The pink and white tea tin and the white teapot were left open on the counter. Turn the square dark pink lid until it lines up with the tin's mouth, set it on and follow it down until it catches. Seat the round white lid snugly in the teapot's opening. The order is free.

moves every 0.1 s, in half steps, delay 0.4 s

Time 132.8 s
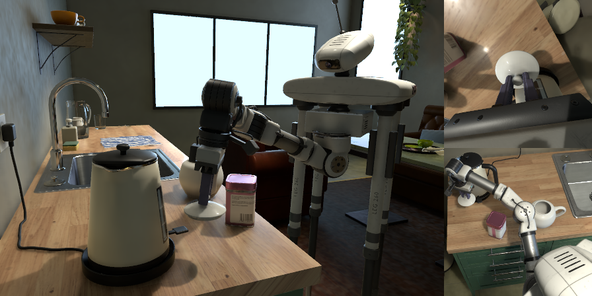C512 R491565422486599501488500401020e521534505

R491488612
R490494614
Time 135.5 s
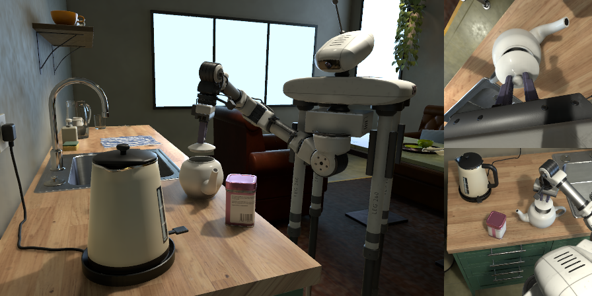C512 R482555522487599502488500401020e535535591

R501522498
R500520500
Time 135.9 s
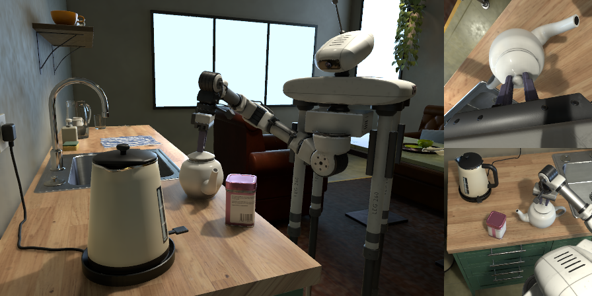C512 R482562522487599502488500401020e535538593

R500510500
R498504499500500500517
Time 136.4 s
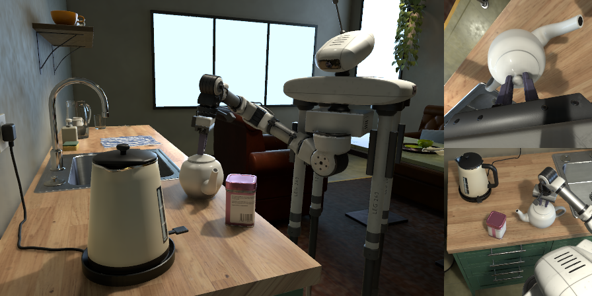C512 R483563522486599502488500401020e535538593

hold
hold
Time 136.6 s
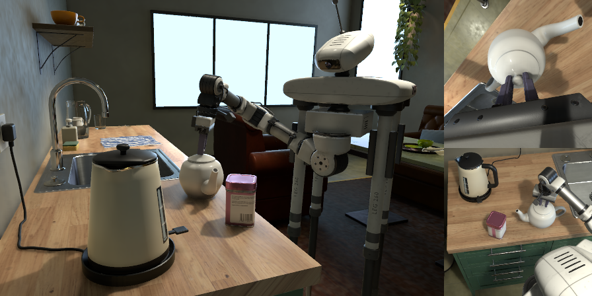C512 R482563522486599502488500401020e535538593

R499498502
R500484500
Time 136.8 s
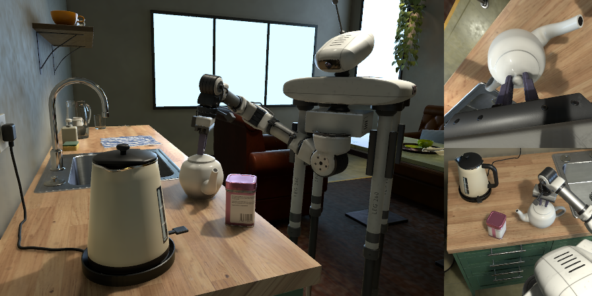C512 R483564522486599502488500401028e535538593

R500468500
R500444500e496480483
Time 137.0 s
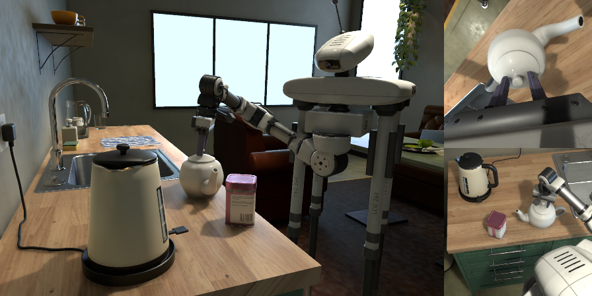C512 R483564522486599502488500401037e535538593

R500428500e489484477
R500424500e485484472
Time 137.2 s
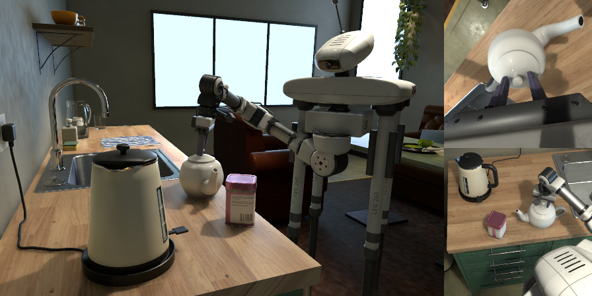C512 R482563522486599502488500401037e535538593

R500444500
R500474500
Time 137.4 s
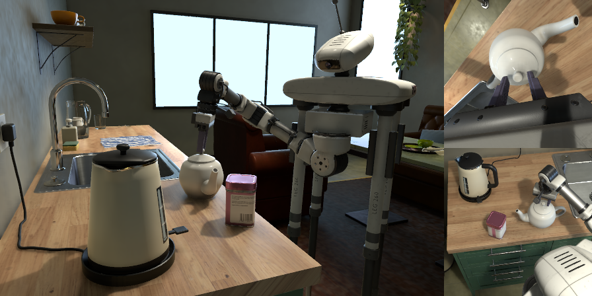C512 R482559522486599502488500401037e535537593

R500494500
hold
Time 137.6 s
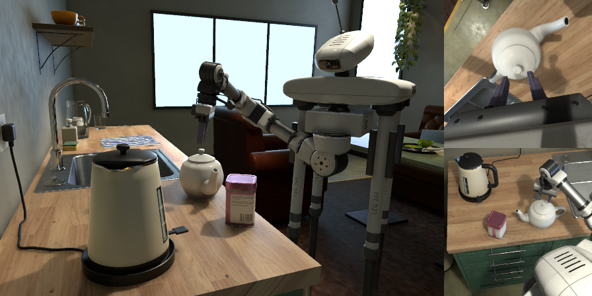C512 R482551522486599501488500401037e534535591

hold
hold
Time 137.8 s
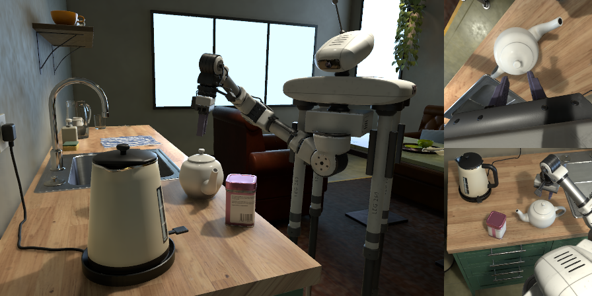C512 R482546522486599501488500401037e533533588

hold
hold
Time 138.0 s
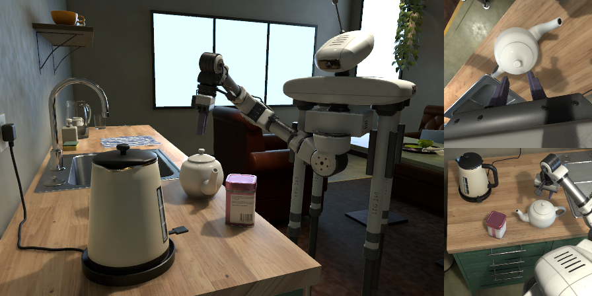C512 R482546522486599501488500401037e533533588

hold
hold
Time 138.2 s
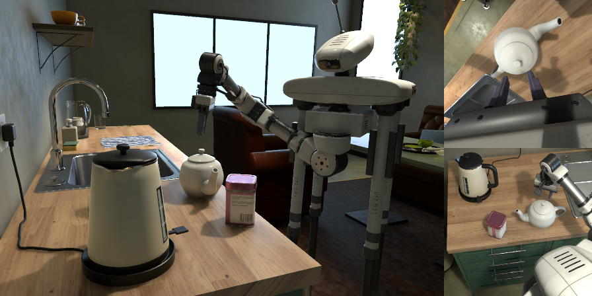C512 R482546522486599502488500401037e533533588

hold
hold
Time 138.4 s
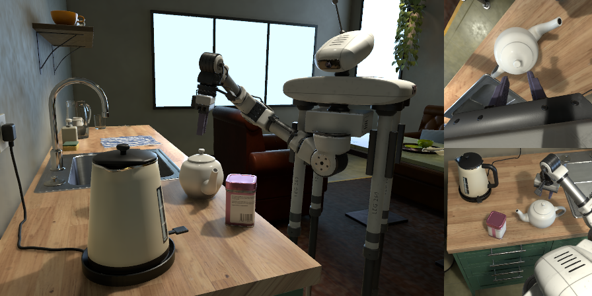C512 R482546522486599502488500401037e533533588

hold
hold
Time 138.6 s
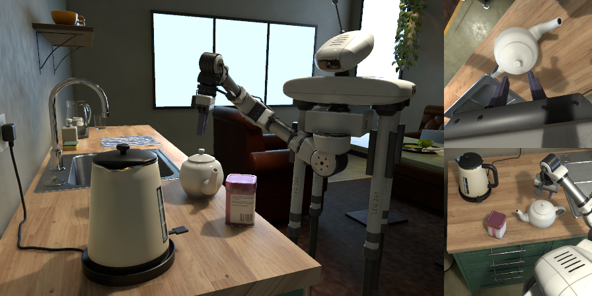C512 R482546522486599502488500401037e533533588

done
